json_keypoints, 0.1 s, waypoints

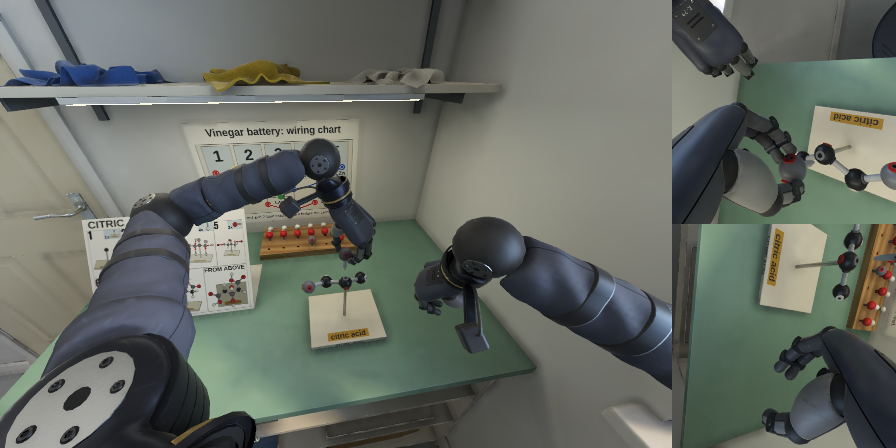R 475 29 209, 46 -44 -77, 1 87 -49, 40, tips 15 19 124, 24 74 126, 7 74 125, -10 40 66, -21 39 60. L 455 261 250, 20 29 -94, -5 96 28, 24, tips 16 -25 124, 24 -64 125, 6 -63 126, -10 -43 56, -22 -42 51. Base. Head 36 34. Camera 122 52 591, 67 49 -56, 58 -81 0
{"right": {"points": [420.2, 81.7, 302.0, 475.0, 2.5, 224.4, 475.4, 54.8, 194.6], "thumb": [14.8, 18.9, 124.4], "index": [23.9, 74.3, 125.7], "middle": [6.7, 73.9, 125.4], "ring": [-9.8, 40.3, 65.8], "little": [-21.4, 38.8, 59.7]}, "left": {"points": [430.2, 226.2, 362.1, 453.5, 282.1, 256.1, 455.7, 239.7, 243.6], "thumb": [15.8, -24.6, 124.3], "index": [24.0, -64.5, 125.1], "middle": [6.2, -63.2, 125.8], "ring": [-10.0, -43.0, 55.7], "little": [-21.8, -41.5, 50.6]}, "base": [0.0, 0.0, 0.000], "head": [0.624, 0.589]}

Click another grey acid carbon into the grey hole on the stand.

{"right": {"points": [421.1, 82.4, 302.1, 474.6, 2.3, 224.4, 475.9, 55.1, 194.5], "thumb": [14.9, 18.9, 124.4], "index": [23.8, 75.0, 125.6], "ring": [-9.9, 40.4, 64.0], "little": [-21.6, 38.8, 59.4]}, "left": {"points": [424.2, 223.7, 352.4, 452.1, 271.3, 244.8, 451.4, 242.0, 236.0], "thumb": [16.3, -32.9, 122.3], "index": [22.9, -61.1, 124.4], "middle": [6.1, -58.6, 124.2], "ring": [-10.2, -43.3, 55.5], "little": [-21.4, -41.5, 50.6]}, "head": [0.610, 0.591]}
